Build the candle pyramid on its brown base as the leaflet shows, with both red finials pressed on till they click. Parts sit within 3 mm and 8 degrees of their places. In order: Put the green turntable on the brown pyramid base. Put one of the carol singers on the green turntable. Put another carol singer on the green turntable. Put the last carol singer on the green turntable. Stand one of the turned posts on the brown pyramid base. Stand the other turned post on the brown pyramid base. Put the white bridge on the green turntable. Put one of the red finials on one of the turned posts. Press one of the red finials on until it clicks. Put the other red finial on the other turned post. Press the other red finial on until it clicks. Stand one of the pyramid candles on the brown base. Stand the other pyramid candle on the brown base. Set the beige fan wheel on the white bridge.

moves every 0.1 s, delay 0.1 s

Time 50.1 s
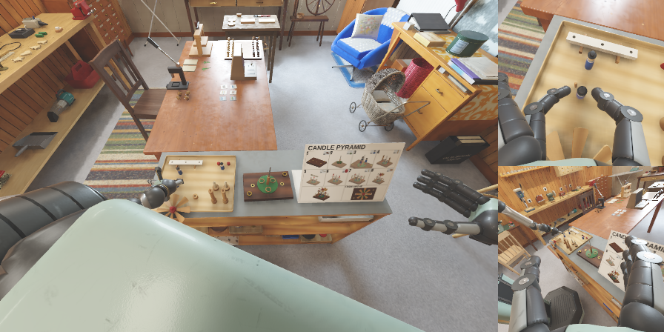C556 R598598293423526559563515576126t500425645i523574647m500574647r477574647e627578177 L403692357487572569598499519032t500526645i523398629m500476647r477397629e367588270 E522556

L501511502e509519486
L501511501e510518488
L500508501e508513491
L499504500e504507495
hold
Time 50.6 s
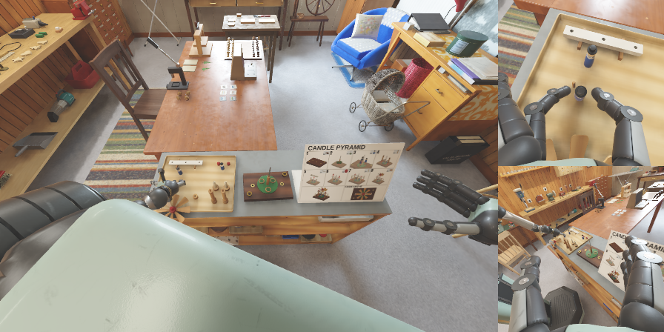C556 R598598293423526559563515576126t500425645i523574647m500574647r477574647e627578177 L404698358487572569598500518032t500526645i523398629m500476647r477397629e372598264 E522556

hold
Lt500498500m500502500
L500500499t500495500m500505500
Lm500505500
Lt500495500m500505500
Lt500495500m500506500
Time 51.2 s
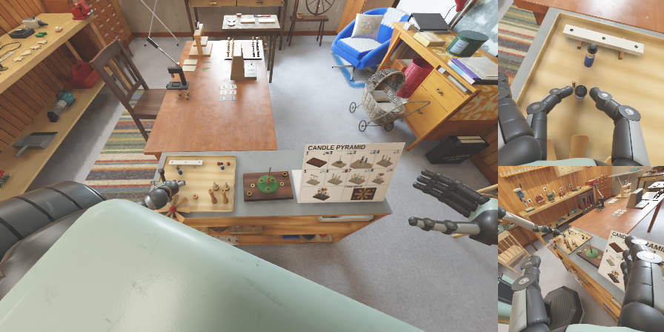C556 R598598293423526559563515576126t500425645i523574647m500574647r477574647e627578177 L404698358487572569598500518024t500522645i523398629m500480647r477397629e372598263 E522556

Lt500495500m500505500
Lt500495500m500506500
Lt500495500m500506500
Lt500495500m500506500
Lt500498499m500505498r500501501
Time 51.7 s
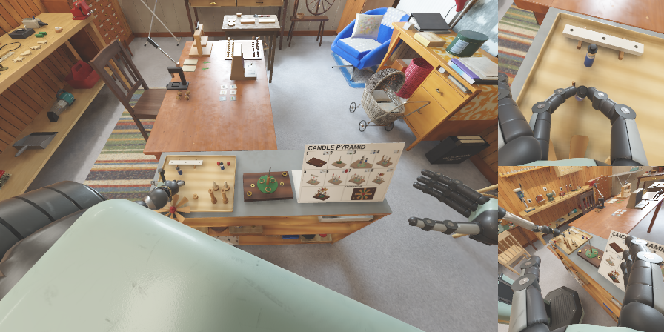C556 R598598293423526559563515576126t500425645i523574647m500574647r477574647e627578177 L404698358487572569598500518012t500516645i523398629m500486648r477397629e372598263 E522556

Lt500494497i500503503m500511494r500504504
Lt500490495i500506505m500517491r500506505
Lt500489495i500506505m500517492r500506505
Lt500488495i500506505r500506505
Li500506505r500506505
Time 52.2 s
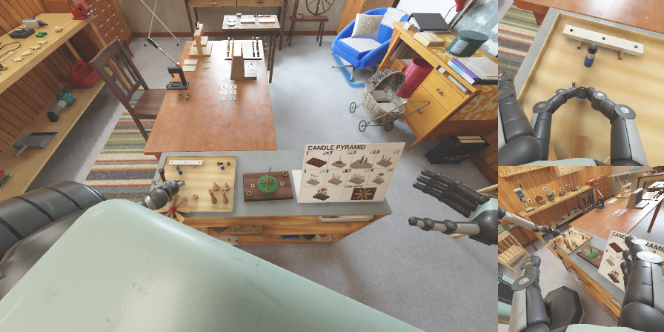C556 R598598293423526559563515576126t500425645i523574647m500574647r477574647e627578177 L404698358487572569598500518007t500515644i523403634m500489646r477403634e372598263 E522556

Li500507505m500516493r500507505
Li500507505
L500498499i500507504m500517493
L504489500500501500500i500507504r500504503e498497495
L511479501500502500500r500505503e499499490
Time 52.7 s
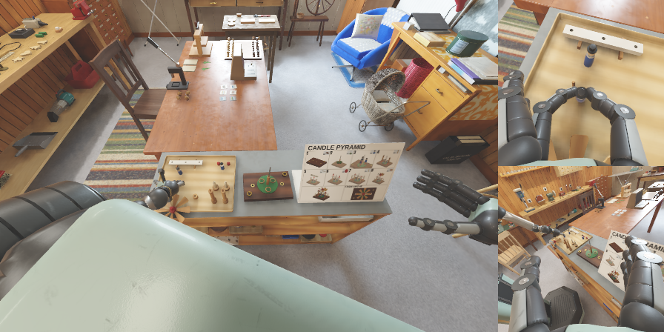C556 R598598293423526559563515576126t500425645i523574647m500574647r477574647e627578177 L404697358487572568598500518007t500515644i523413640m500489646r477411639e372598263 E522556

L527479503500504500500i500506503r500504502e508512484
L541483506500506500500t500490496m500514494r500501500e518525483
L549484508501508500500t500494498i500505502m500508497r500502501e519525493
L549485508501508500500t500495499m500506498r500503502e515518506
L549486507501508500500e513515512
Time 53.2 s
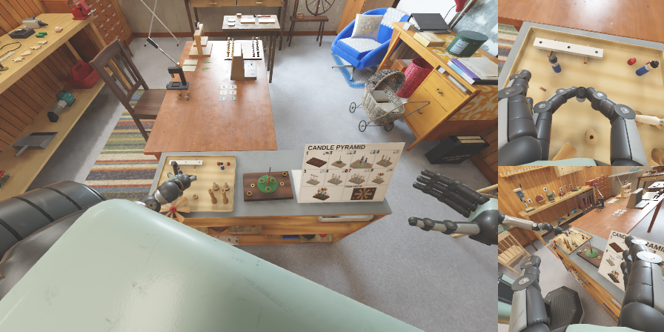C556 R598598293423526559563515576126t500425645i523574647m500574647r477574647e627578177 L423687361495572569600500508008t500515644i523420644m500489646r477415642e377605257 E522556

L548487507500508500500t500495498m500507497r500501500e514515513
L548486507500508500500i500499500r500499499e516516514
L549485507500508500500e517516515
L550486506500508500500r500501500e519516516
L548486507501508500500e521515517
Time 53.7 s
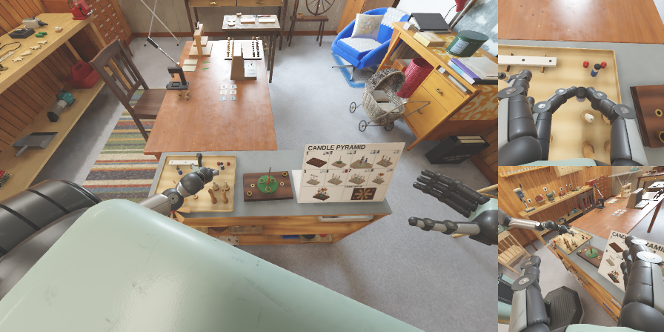C556 R598598293423526559563515576126t500425645i523574647m500574647r477574647e627578177 L451680366505572570600500493008t500515644i523420644m500489646r477416643e385614264 E522556

L548486507501508499500e522515517
L548486507500508499500r500502501e524515518
L547486507500508500500e526514519
L548486507500508500500e528514520
L548486507500507500500e529513520
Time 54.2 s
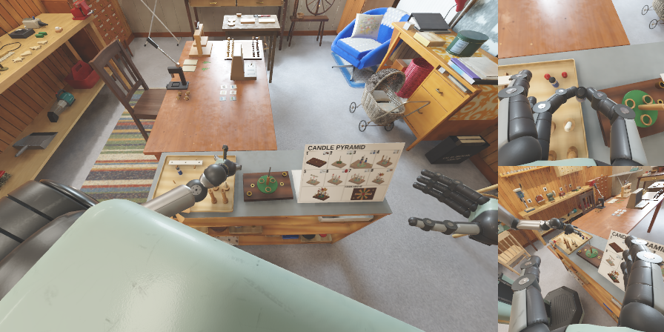C556 R598598293423526559563515576126t500425645i523574647m500574647r477574647e626578177 L481672370516571568597500477008t500515644i523420644m500489646r477420644e401623276 E522556

L549486507500508500500e532511520
L549485507500508499500
L547486506500508499500
L547486506501508500500
L546488505501507500500e533504520
